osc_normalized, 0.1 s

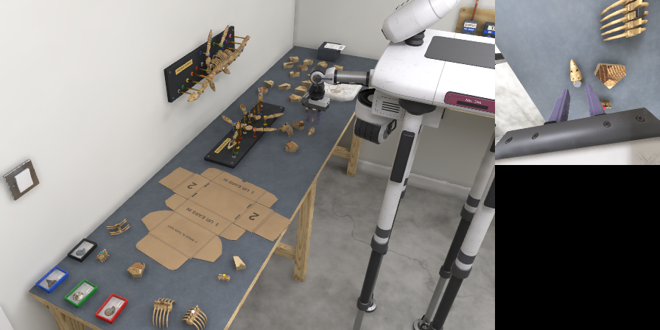R 549 -323 51, 0 0 -100, 100 -8 0, 30. Base. Camera 39 1315 1062, 37 -71 -60, -89 -46 -1

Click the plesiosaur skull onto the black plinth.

[0.002, 0.000, -0.048, 0.000, 0.000, 0.000, 0.46, 0.000, 0.000, 0.000]
